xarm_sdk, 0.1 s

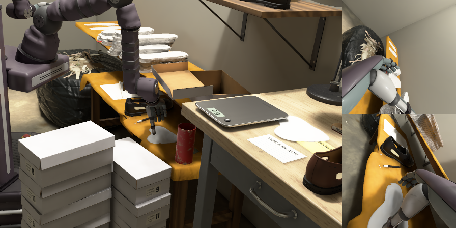R 181 -644 39, 8 -19 -98, 97 25 3, 114, tips 15 -23 138, 21 107 141, 4 108 141, -12 108 136, -28 110 119. L 599 80 425, 58 -80 17, -80 -51 33, 114, tips 15 24 137, 21 -109 141, 4 -109 141, -13 -110 136, -28 -111 118. Camera -1430 -1173 829, 88 25 -40, 31 -95 8
right.set_servo_cartesian([181.5, -644.4, 38.6, 178.3, 12.0, 103.9])
right.set_gripper_position(850)
right.move_thumb(15.2, -23.3, 137.8)
right.move_index(21.0, 107.3, 140.9)
right.move_middle(4.0, 107.7, 140.5)
right.move_ring(-12.5, 108.2, 135.9)
right.move_little(-28.0, 109.9, 118.7)
left.set_servo_cartesian([599.1, 80.5, 424.7, 62.7, -68.1, 61.6])
left.set_gripper_position(850)
left.move_thumb(15.0, 24.4, 137.4)
left.move_index(21.1, -109.3, 140.6)
left.move_middle(4.0, -109.3, 140.5)
left.move_ring(-12.6, -110.0, 135.9)
left.move_little(-28.0, -111.1, 118.1)

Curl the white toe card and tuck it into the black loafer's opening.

right.set_servo_cartesian([191.8, -654.2, 23.5, 178.4, 12.0, 103.9])
right.move_thumb(15.2, -23.6, 137.8)
right.move_index(21.0, 107.7, 140.8)
right.move_middle(3.9, 107.8, 140.5)
right.move_ring(-12.5, 108.0, 135.9)
right.move_little(-28.0, 110.1, 119.1)
left.set_servo_cartesian([599.1, 80.3, 424.7, 62.5, -68.1, 61.8])
